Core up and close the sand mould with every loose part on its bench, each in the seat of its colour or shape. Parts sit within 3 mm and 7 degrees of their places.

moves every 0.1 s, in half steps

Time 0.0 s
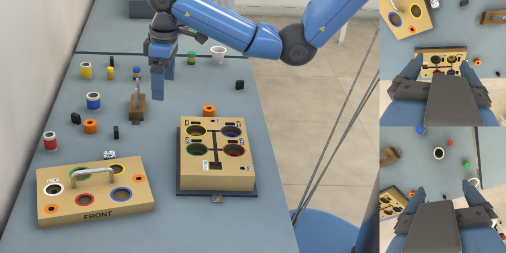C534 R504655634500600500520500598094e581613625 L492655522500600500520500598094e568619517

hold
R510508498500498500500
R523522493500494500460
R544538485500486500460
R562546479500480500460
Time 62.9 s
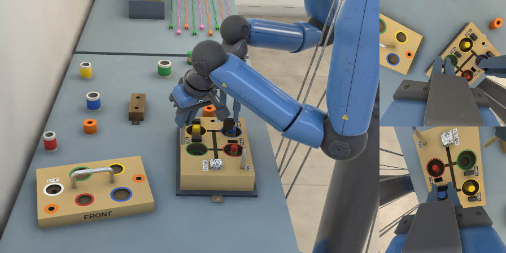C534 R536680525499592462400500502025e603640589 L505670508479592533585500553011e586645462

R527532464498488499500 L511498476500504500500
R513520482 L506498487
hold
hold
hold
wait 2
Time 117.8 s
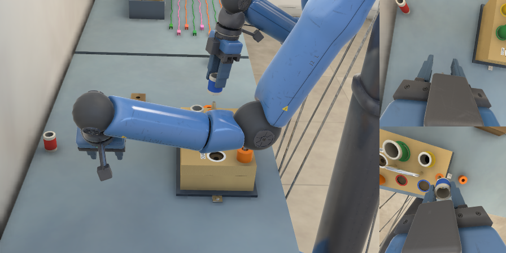C534 R527665547485599493454499589038e599641586 L463671476499582557600500502046e541637458

R554528428502490490500
R541540442503492493500
R526544461502494496500
R514540478
R507524490
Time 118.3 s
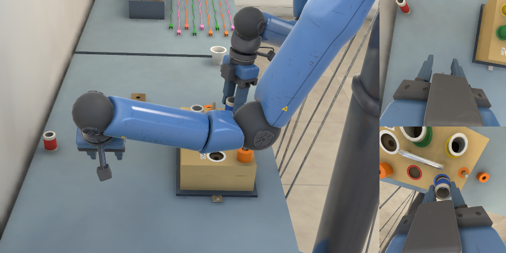C534 R537675534491599495448499586038e594641593 L463671476499582557600500502046e541637458

hold
hold
R500500500
hold
R500504500501498498500
R500508500500498496500
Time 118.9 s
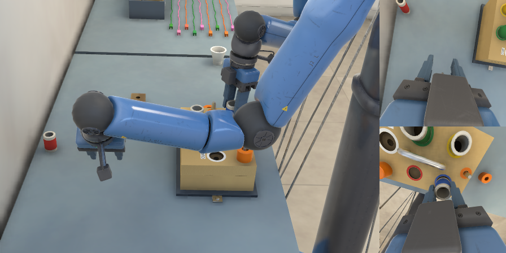C534 R537676534491599495448500585038e594641593 L463671476499582557600500502046e541637458

R500510500
R500510500
R500508500
R500508500
R500508500
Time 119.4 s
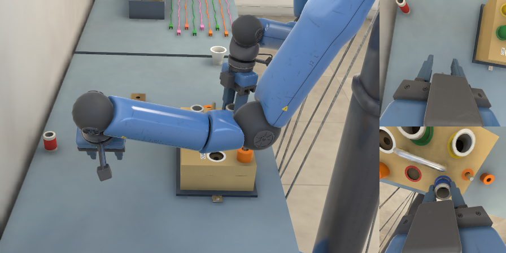C534 R537679534493600495447501585038e594641593 L463671476499582557600500502046e541637458

R500508500
hold
R502502501500500500510
hold
hold
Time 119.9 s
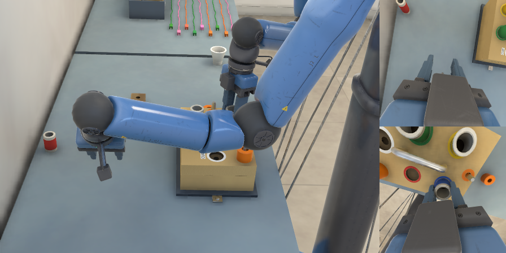C534 R537680534492600494447501585043e595641594 L463671476499582557600500502046e541637458

hold
hold
hold
R500476500
R498454504500502500500
R493452516500508500500
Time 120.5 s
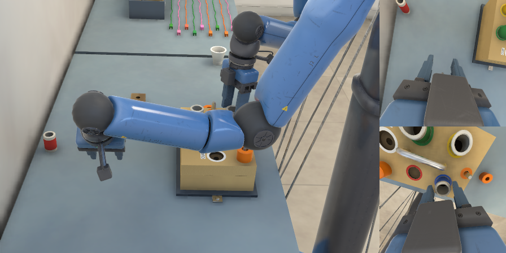C534 R537675534493600494448501585048e594641593 L463671476499582557600500502046e541637458

R486460536499514502514
R479476561498522505500
R472494582499530506500
R470514592499536506500
R469530594499536508500
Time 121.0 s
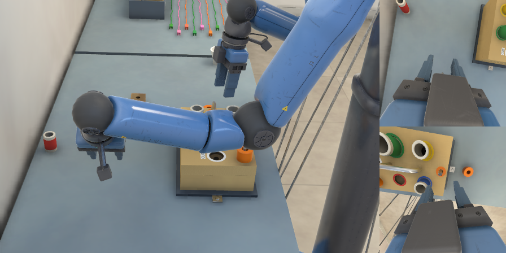C534 R531671552488599495470501595060e606639588 L463671476499582557600500502046e541637458

R469544594500536509500
R470558587500534509500
R476574568501526507500
R485582548502518505500
R492572527501510503500
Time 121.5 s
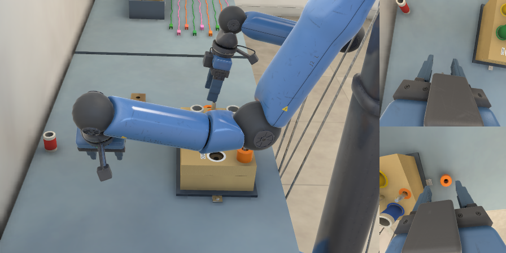C534 R524688572481598499496500600062e615636573 L463671476499582557600500502046e541637458

R498554510
R500528500
R501508498
hold
hold
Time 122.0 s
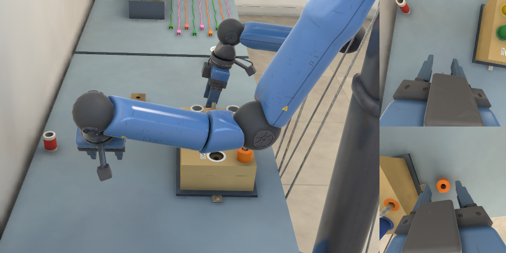C534 R524695573480598499498500600062e615636572 L463671476499582557600500502046e541637458

R500514500
R500528500
R500532500502500501500
R500528500502500501460
R500518500500500500460
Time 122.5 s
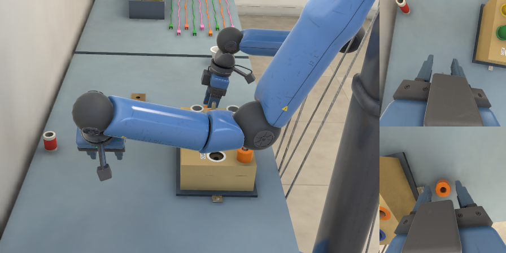C534 R524702573480598500498499600062e615636573 L463671476499582557600500502046e541637458

R500508500500500500460
R500504500
R500502500500500500460
R500500500500500500463
hold
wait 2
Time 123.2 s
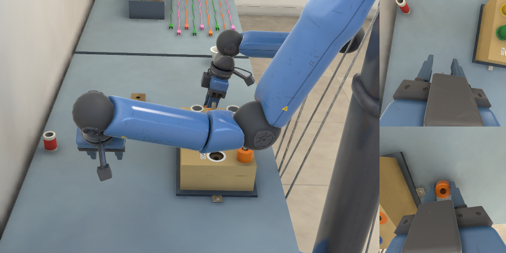C534 R524703573480598500498499600037e615636573 L463671476499582557600500502046e541637458

R500472496500498500500
R501444487500496500500
R501424474500494500500
R502412461500490500500
R502406451500486500500
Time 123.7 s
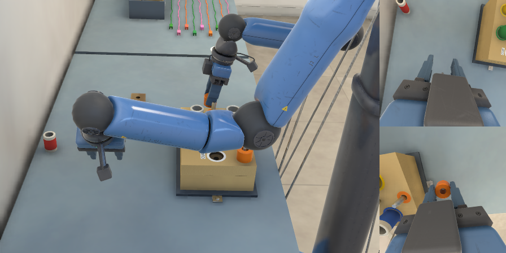C534 R524688568480598499493499600037e615636578 L463671476499582557600500502046e541637458

R501410444498484499500
R501424439498484499500
R501440439498484499500
R502464442500484500500
R504488447500486500500
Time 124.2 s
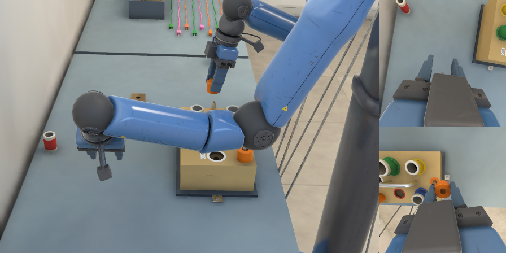C534 R525669552481598496478499597037e604640587 L463671476499582557600500502046e541637458

R502508461498488499500
R502518477498492499500
R501512487
hold
R500498500499500502500
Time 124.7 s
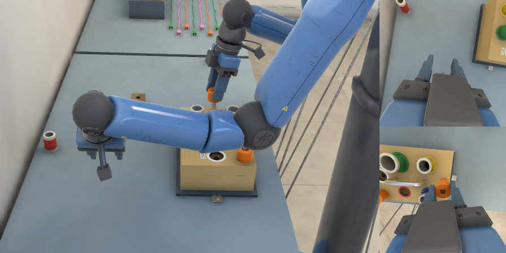C534 R525672546481598495472500596037e601640588 L463671476499582557600500502046e541637458

hold
hold
hold
R500504500501500498500
R500508500
R500508500
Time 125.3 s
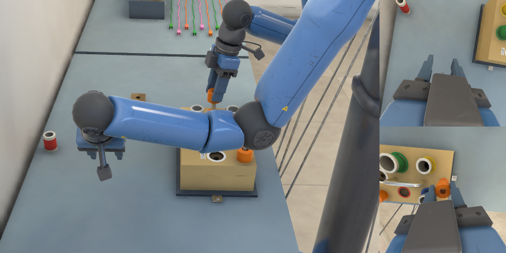C534 R525673546481598495472500596037e601640588 L463671476499582557600500502046e541637458

R502508501
R502508501
R500508500
R500508500
R502508501
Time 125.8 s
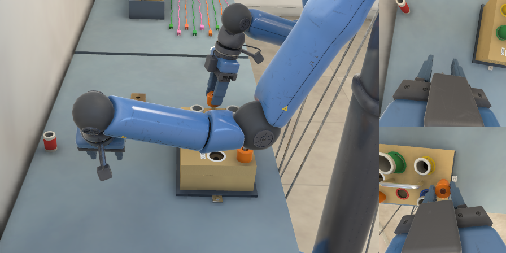C534 R525676546481598495472500596037e602640589 L463671476499582557600500502046e541637458

R502508501
R500508500
R500508500
R500508500
R500508500
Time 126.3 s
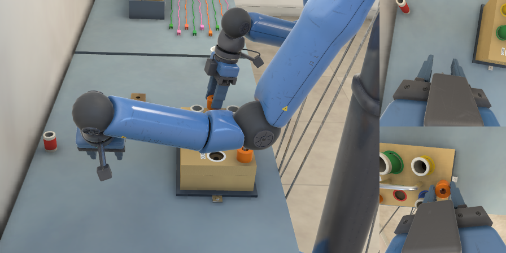C534 R525679546482598495472500596037e602640589 L463671476499582557600500502046e541637458

R500508500
R500508500
R502508501
R502508501
R500508500500500500510
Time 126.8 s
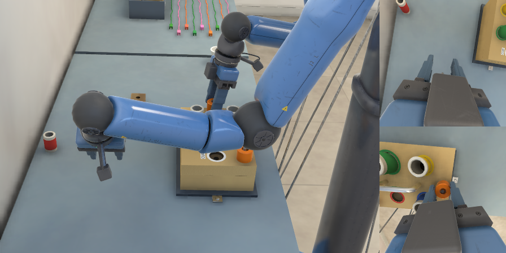C534 R525681546481598495472500596037e603639590 L463671476499582557600500502046e541637458

R500506500500500500509
hold
hold
hold
hold
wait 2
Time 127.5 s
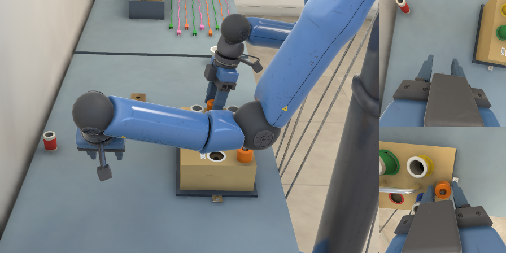C534 R525682546482598495472500596046e603639590 L463671476499582557600500502046e541637458

R500480500
R499460502
R492454518500504500500
R485456539500508500536
R474464567499512502500
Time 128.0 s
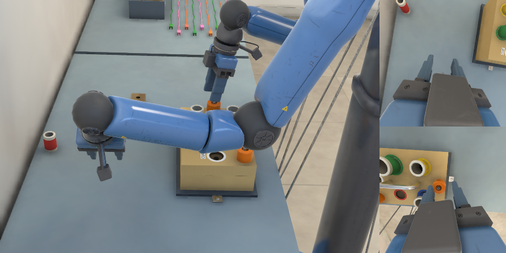C534 R523673550481598495475500597046e603640586 L463671476499582557600500502046e541637458

R465470588499516502500
R463476597501518503500
R465480603501520503500
R469486604501520503500
R472490603501518503500
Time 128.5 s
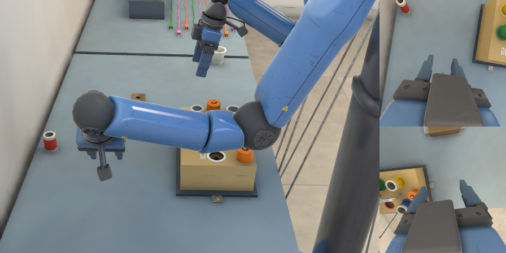C534 R514667577478598497492501600082e599642570 L463671476499582557600500502046e541637458

R479494602503520503500
R487500604503520503500
R494506602501520503500
R499512600501520503500
R508520600504520502500
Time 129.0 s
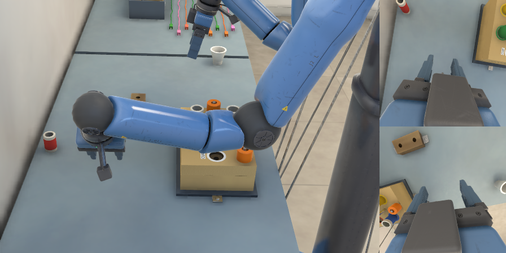C534 R511667605475597501510501599082e587644566 L463671476499582557600500502046e541637458

R514528601504520502500
R521534599501520503500
R530540599501518503500
R535540599504518502500
R540538597504520502500
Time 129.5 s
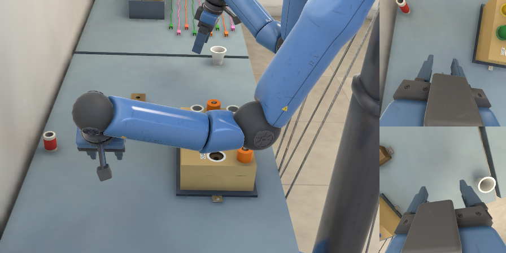C534 R518676633474596507528501596082e579645569 L463671476499582557600500502046e541637458

R546532597501520503500
R551530597501520503500
R550532590504520502500
R545532581504518502500
R534530561502512501500
